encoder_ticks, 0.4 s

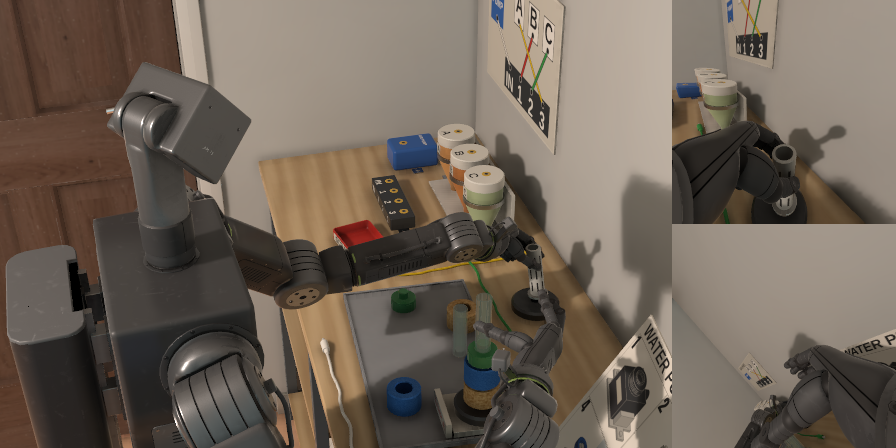R joints 18 29 -12 117 -88 42 -139, 488 -63 1164, -13 99 1, 98 13 15, 81, tips 13 -10 103, 18 89 104, 3 90 105, -11 90 102, -24 88 86. L joints 38 22 -15 62 -2 -45 96, 731 356 929, 68 -30 -67, -40 -91 -1, 18, tips 12 -25 104, 20 -54 105, 5 -58 106, -9 -36 47, -18 -35 43. Torso joints 779. Camera -10 -1100 2014, 21 83 -52, 96 -27 -5
2258,2374,1907,3383,1051,2521,470,81,13,-10,103,18,89,104,3,90,105,-11,90,102,-24,88,86,2480,2303,1874,2757,2023,1538,3141,18,12,-25,104,20,-54,105,5,-58,106,-9,-36,47,-18,-35,43,779

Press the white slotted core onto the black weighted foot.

2259,2373,1906,3381,1051,2521,470,81,13,-10,103,18,89,104,3,90,105,-11,90,102,-24,88,86,2480,2300,1874,2747,2019,1547,3143,4,12,-34,102,19,-51,104,5,-51,103,-9,-35,47,-18,-35,43,779
